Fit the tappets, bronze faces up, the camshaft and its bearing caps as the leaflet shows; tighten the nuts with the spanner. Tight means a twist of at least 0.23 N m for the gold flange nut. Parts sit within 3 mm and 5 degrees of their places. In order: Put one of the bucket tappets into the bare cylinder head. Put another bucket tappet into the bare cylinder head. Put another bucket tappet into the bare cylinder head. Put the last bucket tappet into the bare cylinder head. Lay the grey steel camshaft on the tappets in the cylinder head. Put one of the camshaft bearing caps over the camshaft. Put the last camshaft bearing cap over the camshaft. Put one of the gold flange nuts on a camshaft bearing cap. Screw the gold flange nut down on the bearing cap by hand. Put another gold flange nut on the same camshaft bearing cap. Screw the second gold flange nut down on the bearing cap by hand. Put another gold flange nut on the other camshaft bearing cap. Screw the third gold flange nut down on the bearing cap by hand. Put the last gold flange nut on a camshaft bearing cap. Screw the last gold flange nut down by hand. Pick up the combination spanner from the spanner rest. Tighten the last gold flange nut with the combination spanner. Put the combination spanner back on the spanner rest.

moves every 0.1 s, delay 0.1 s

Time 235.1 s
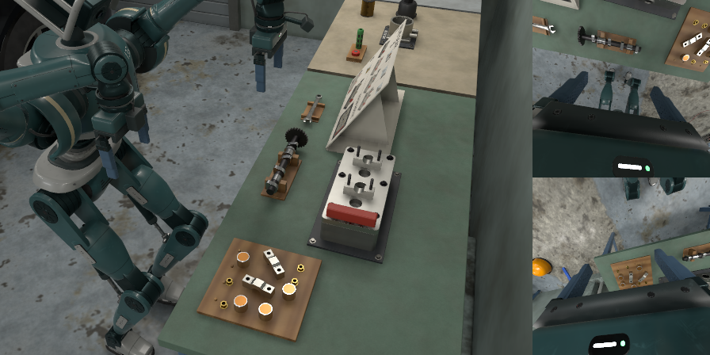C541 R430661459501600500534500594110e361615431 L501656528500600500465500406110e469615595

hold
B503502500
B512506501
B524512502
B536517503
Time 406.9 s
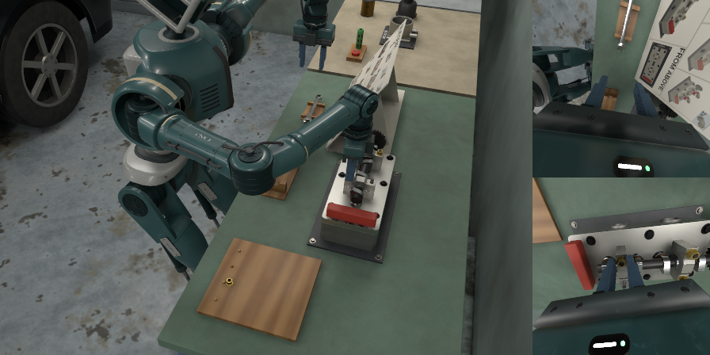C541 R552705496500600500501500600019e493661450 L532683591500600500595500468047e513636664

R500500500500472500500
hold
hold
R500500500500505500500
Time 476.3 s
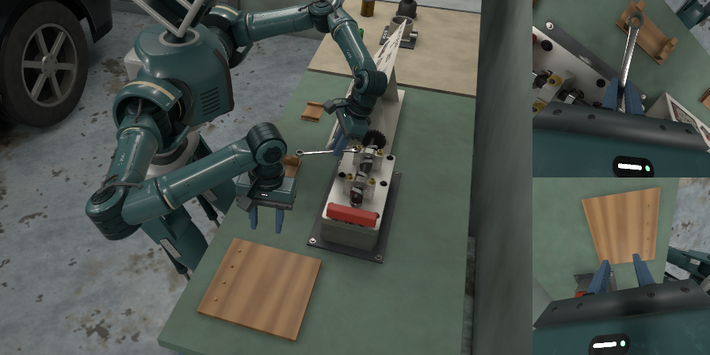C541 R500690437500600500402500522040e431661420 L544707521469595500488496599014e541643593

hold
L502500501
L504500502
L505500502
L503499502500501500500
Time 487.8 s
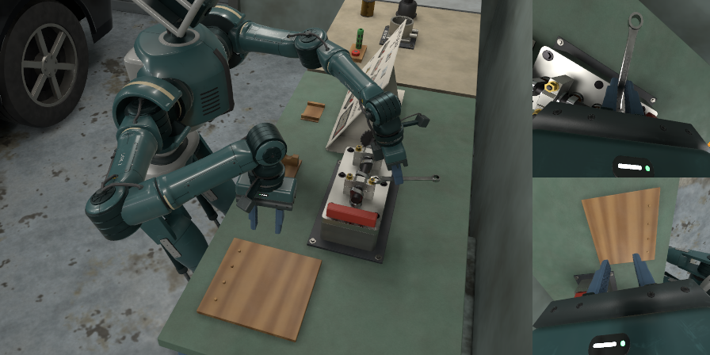C541 R500690437500600500402500522040e431661420 L581707493531595497503496400014e530653562

L496499499
L495499498
L496500498500501500500
L498500497500505500500e499496501
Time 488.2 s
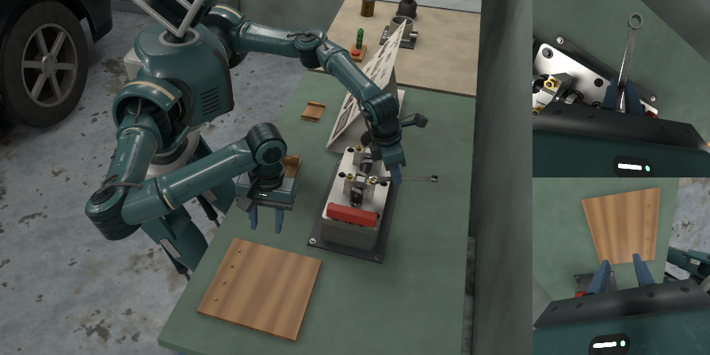C541 R500690437500600500402500522040e431661420 L579706492530595497502497400014e530652562

L500500495500510500500
L500499493500514500500
L499500492500516500500
L499500492500516500500
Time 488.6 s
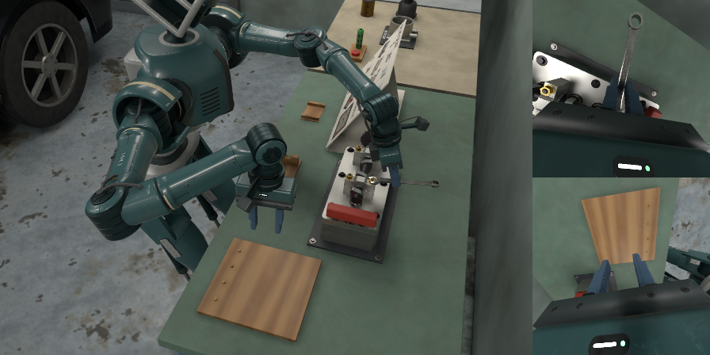C541 R500690437500600500402500522040e431661420 L579706490530595492485497401014e530652562

L498500493500515500500
L498500493499514500500
L498500494499512500500
L498500496500509500500
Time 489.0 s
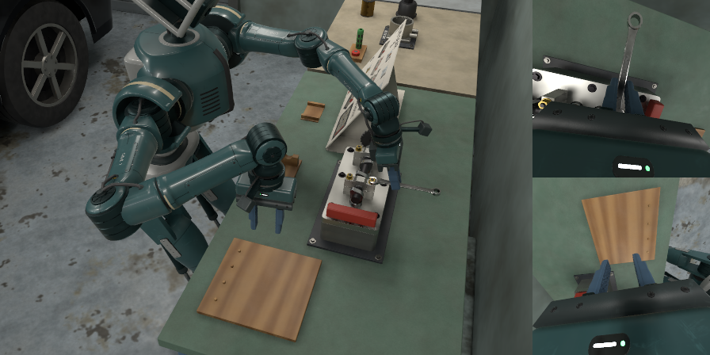C541 R500690437500600500402500522040e431661420 L579706487528595487467496406014e530653562

L499500497500507500500
L499500498
hold
hold
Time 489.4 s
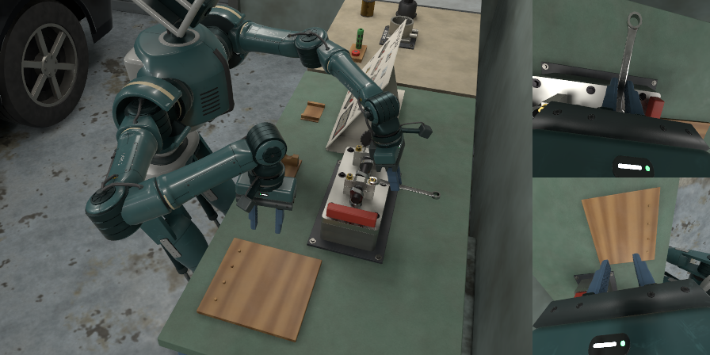C541 R500690437500600500402500522040e431661420 L578706486527595485462497407014e530653562

L502500501500498500500
L505499503500494500500
L511498503
L515494502500497500500
L514487508
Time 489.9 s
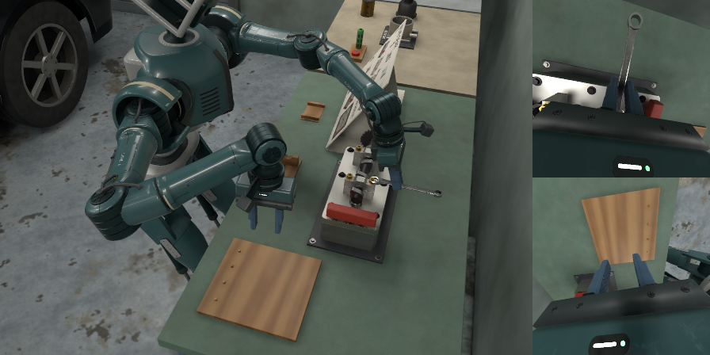C541 R500690437500600500402500522040e431661420 L581706487528595487467496406014e528654559

L513481518500498500500
L515486536500497499500
L517495550500495500500
L518500556499495500500
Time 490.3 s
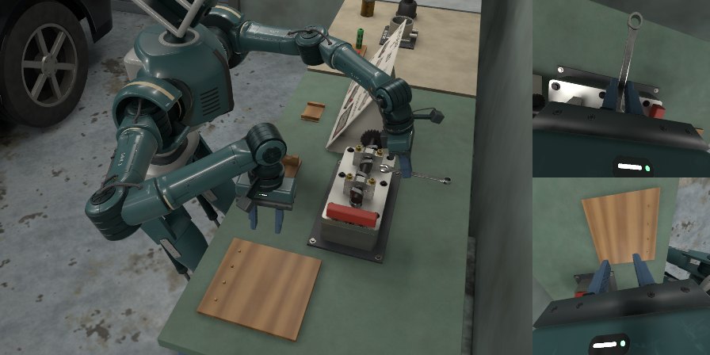C541 R500690437500600500402500522040e431661420 L587700497529595488471497404014e536648573

L515501551500495501500
L510506537500496501500
L505511522
L502515510501499500500
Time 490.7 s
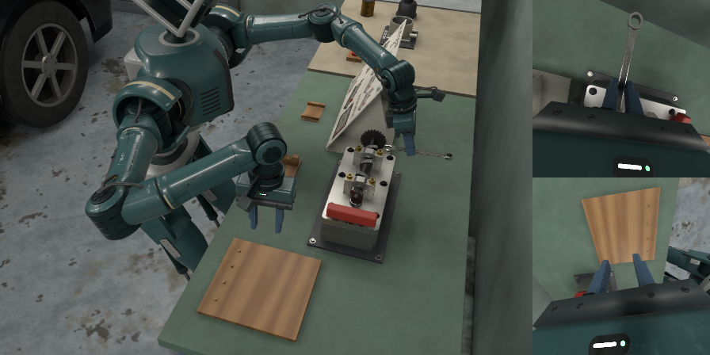C541 R500690437500600500402500522040e431661420 L593702516529595489477496403014e541647589

L500514503
L499509500
hold
hold
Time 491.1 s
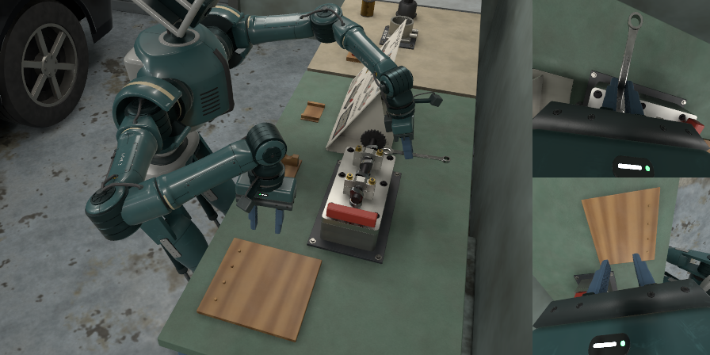C541 R500690437500600500402500522040e431661420 L593707517529595490477497403014e542648589

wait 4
L499500499
L498500498
L496500498
L496499499
